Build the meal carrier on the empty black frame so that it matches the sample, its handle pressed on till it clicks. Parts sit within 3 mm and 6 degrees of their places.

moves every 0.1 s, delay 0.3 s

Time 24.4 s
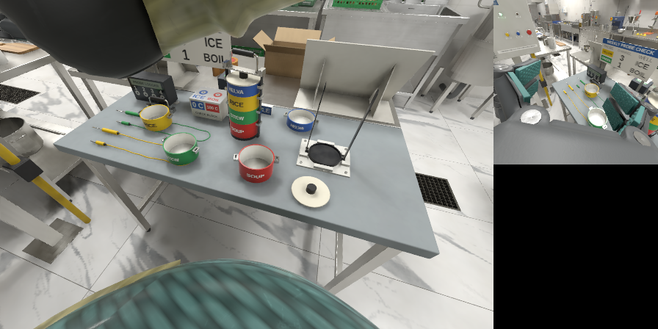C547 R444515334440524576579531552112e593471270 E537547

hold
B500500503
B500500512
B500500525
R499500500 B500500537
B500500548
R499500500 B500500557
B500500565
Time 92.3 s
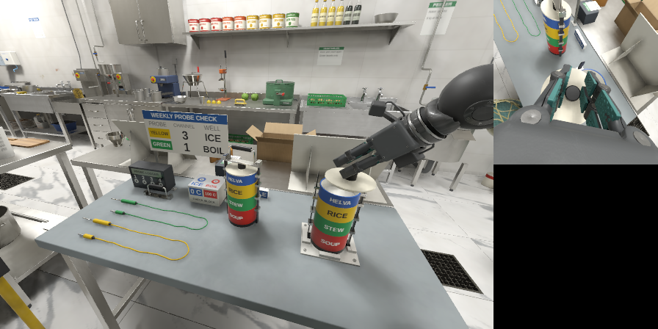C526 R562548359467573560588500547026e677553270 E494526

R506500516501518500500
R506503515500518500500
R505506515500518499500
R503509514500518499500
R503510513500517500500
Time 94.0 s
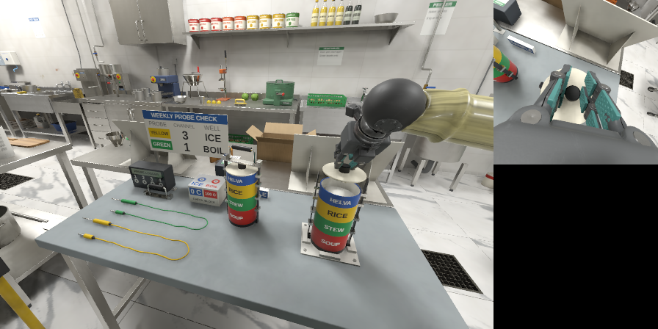C526 R568554376512573567598500482026e667533284 E494526

R499518500
R500515499
R500512499
R499509499
R499507500
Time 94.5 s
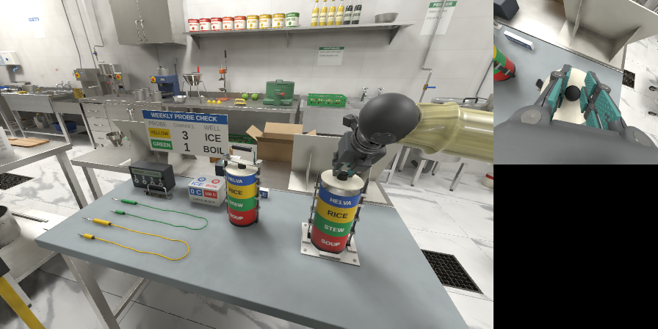C526 R568561376513573567598500482026e668537285 E494526

hold
hold
hold
R499501499
R499501498
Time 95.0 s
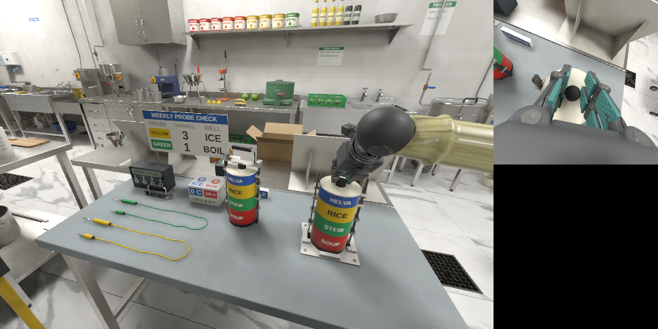C526 R568565376513573567598500482026e668538285 E494526

hold
hold
R499501500
hold
R500500500
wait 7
R499500500500500500519
hold
hold
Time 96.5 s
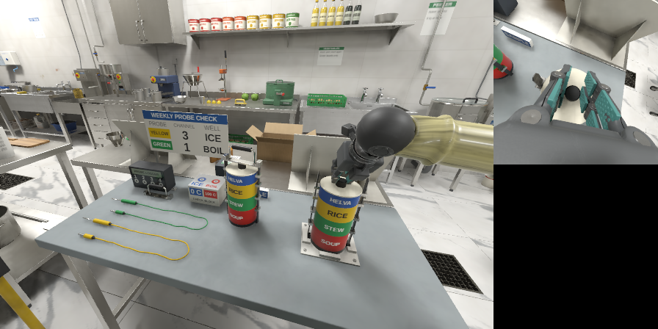C526 R568565376513573567598500482026e668538285 E494526

hold
hold
R499496499
R499491497
R499485496
R498480495
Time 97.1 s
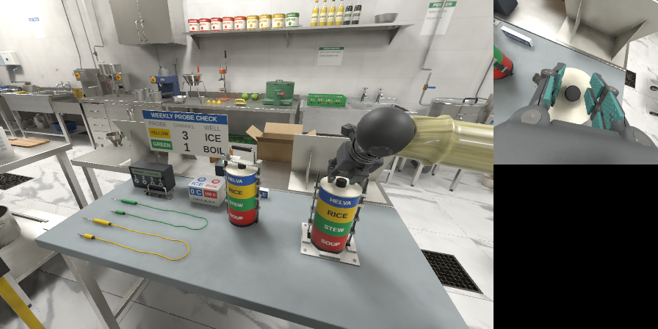C526 R568565376512574567598500482046e668538285 E494526

R498480495
R498483496
R499489497
hold
hold
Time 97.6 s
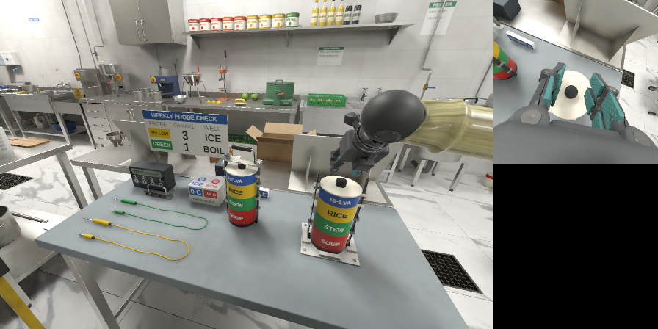C526 R568556373512573567598500482046e667534284 E494526

R498499500500500500540
R490499501500501500540
R479499501500501500540
R465500503501501499538
R455501505501502499500
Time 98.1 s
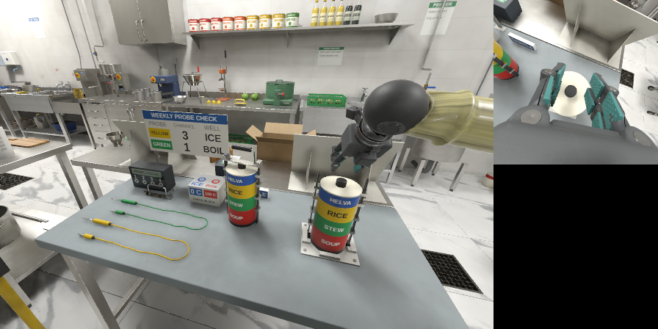C526 R566554373513574567598500481074e666532285 E494526

R448504507501503500500e460463535
R446505508502503500500e456466537
R446506508502502500500
R446506509502502500500
R446506510502502500500
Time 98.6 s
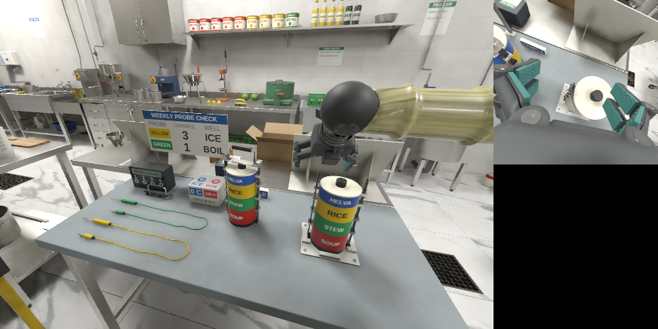C526 R542556376517572567597499477112e647514301 E494526

R447507510502501500500
R448508511502501500500e447484531
R447509512502502500500e445488531
R447510513502502500500
R448510513502501500500
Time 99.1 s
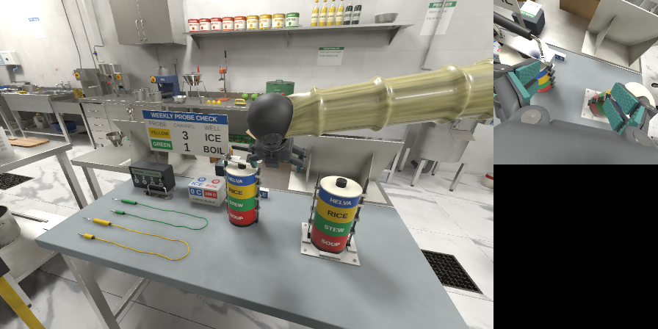C526 R516559381520570569596499473112e618500318 E494526

R449510514502501500500
R449511516502501500500
R449512517502501499500
R450513517503501499500
R452514518e448509518
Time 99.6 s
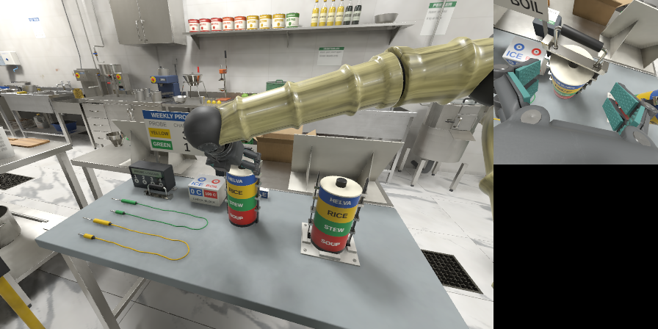C526 R488564389523568570595500469112e587496332 E494526

R452514519502500500500e450513517
R453515521503500500500
R453516522503500500500
R454517523503500500500
R455517524503499499500
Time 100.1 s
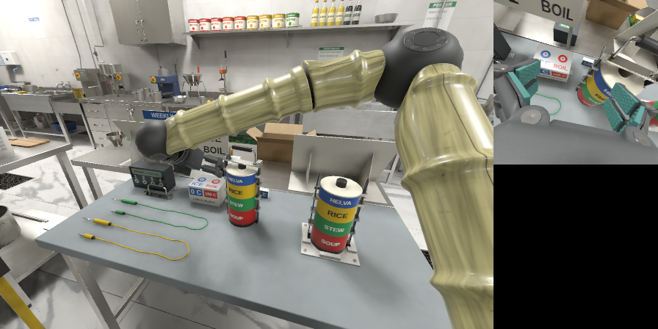C526 R461572399526565572594499467112e557500341 E494526

R455518524
R456519525502499500500
R457520526503499500500
R458521527503498500500
R458522527503497500500
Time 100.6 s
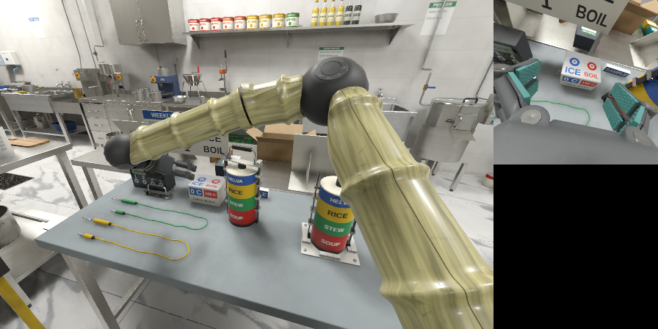C526 R436582411527562574594499467112e530511346 E494526

R460522528503497500500
R462522528503497499500
R464522527
R470520524502498500500
R477516520502497500500
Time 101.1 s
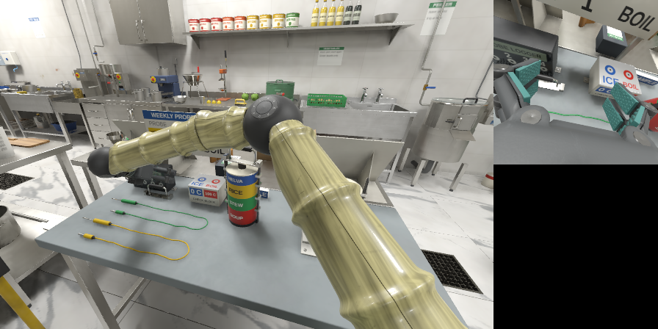C526 R411596427525559577595499469112e506528347 E494526

R486511514
R493508510
R498504506
hold
hold
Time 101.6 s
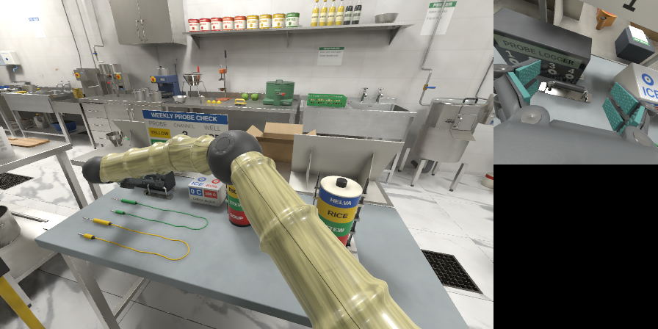C526 R399604436524558578596499471112e493542346 E494526

hold
hold
hold
R501506502
R503513505
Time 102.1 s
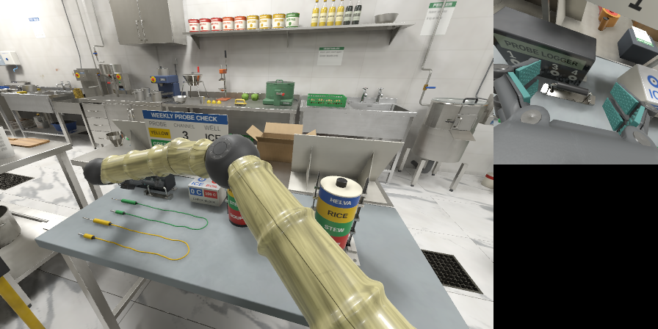C526 R399604437523557579596499472112e493542346 E494526

R504520507501501500500
R504523509
R503522509
R503519508
R502514506
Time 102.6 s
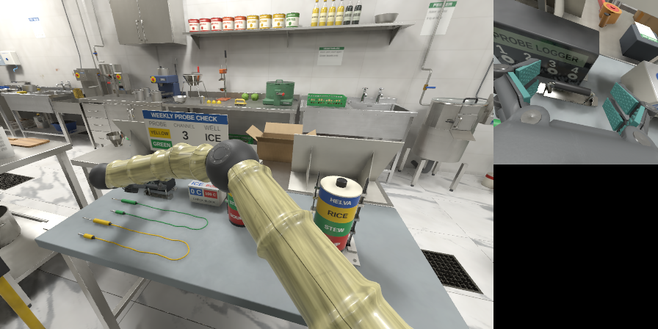C526 R400612440524556579596500471112e493547348 E494526

R501508504
R500504501
R500501500
hold
hold
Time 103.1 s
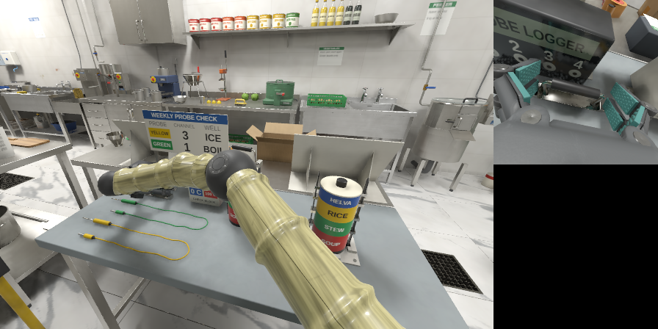C526 R401619443524556579596500471112e492551349 E494526

R500500500500500500460
R500500500500500500460
R500500500500500500460
R500500500500500500460
R500500500500500500490
R500500500500500500490
R500500500500500500490
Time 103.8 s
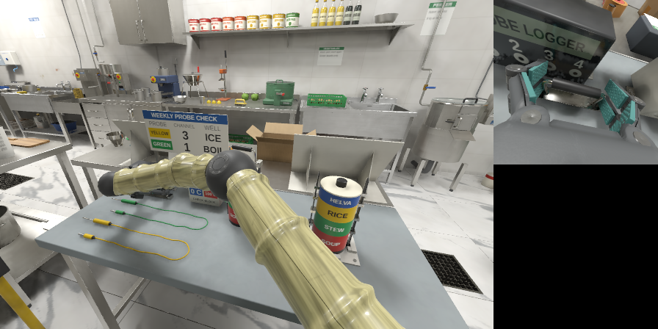C526 R401619443524556579596500471096e492552349 E494526

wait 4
R501493499
R502486498
R509480492499501500500
R518480484499502500500
R527478477500502500500
R533477471500502500500
R536476469499503500500
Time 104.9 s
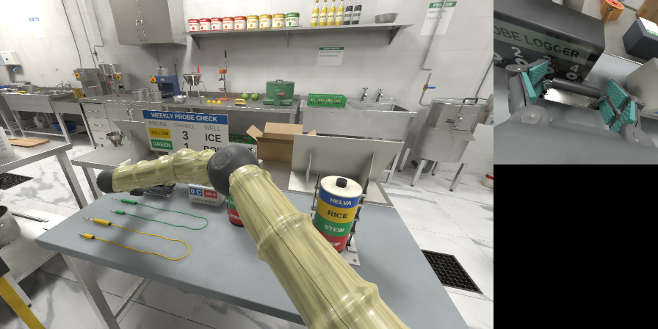C526 R404613440524557579596500471096e497544349 E494526

R537476468499503500500
R538476469499503500500
R538476469
R538476470499503499500
R539476470
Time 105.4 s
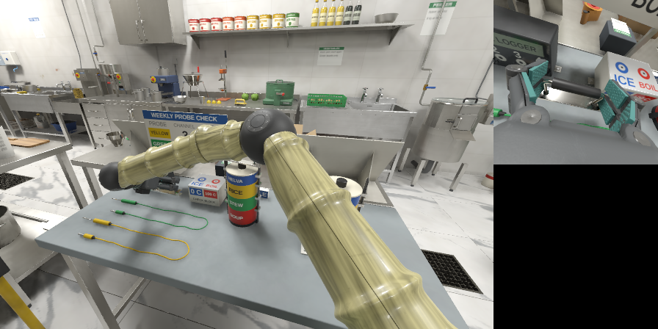C526 R422601424526556578595501468096e518524350 E494526

R539475471
R540475472500502500500
R540475473
R540475474499502499500
R541474475499502499500
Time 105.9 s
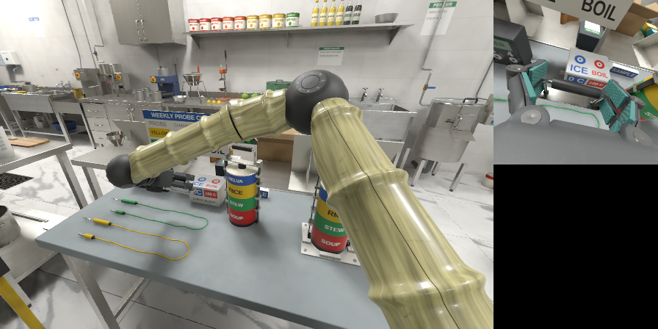C526 R442588408528556578594500466096e538508345 E494526

R541474476
R542475478
R543475480
R545475481
R545475482
